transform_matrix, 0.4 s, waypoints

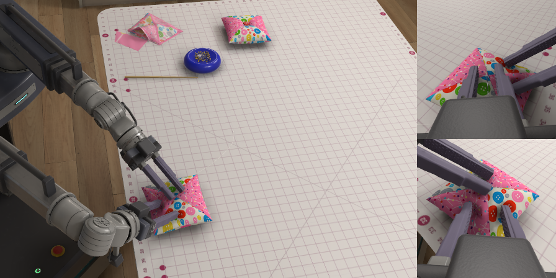R 714 -36 950, 7 87 -49, 100 -8 0, 41. L 709 11 968, 90 -15 -42, -16 -99 0, 22. Camera 1209 -745 2043, -35 62 -70, 84 54 6
right matrix: 0.038 0.997 0.069 0.714 0.492 -0.079 0.867 -0.036 0.870 0.001 -0.493 0.950; gripper: 0.041
left matrix: 0.410 -0.163 0.897 0.709 -0.067 -0.987 -0.149 0.011 0.910 0.001 -0.415 0.968; gripper: 0.022

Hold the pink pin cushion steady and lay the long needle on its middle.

right matrix: 0.044 0.997 0.066 0.714 0.497 -0.079 0.864 -0.035 0.867 -0.005 -0.498 0.948; gripper: 0.056
left matrix: 0.361 -0.163 0.918 0.708 -0.064 -0.987 -0.151 0.015 0.930 -0.004 -0.366 0.979
